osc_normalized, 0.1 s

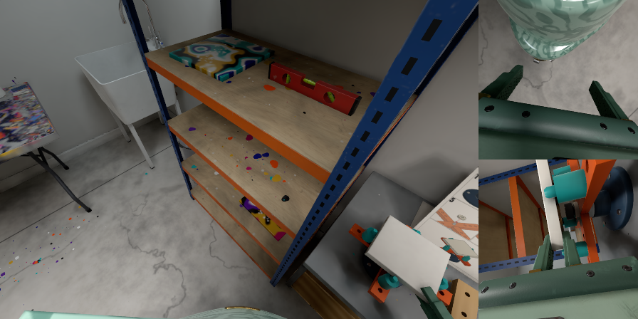R 206 -431 921, 98 18 0, 0 -1 -100, 16. L 43 249 544, -9 -24 -97, -95 33 1, 110. Base. Camera 110 4 1491, 66 3 -75, 5 -100 0

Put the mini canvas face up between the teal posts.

[0.000, 0.000, 0.000, 0.000, 0.000, 0.000, 1.00, 0.000, 0.000, 0.000, 0.000, 0.000, 0.000, -1.00, 0.000, 0.000, 0.000]
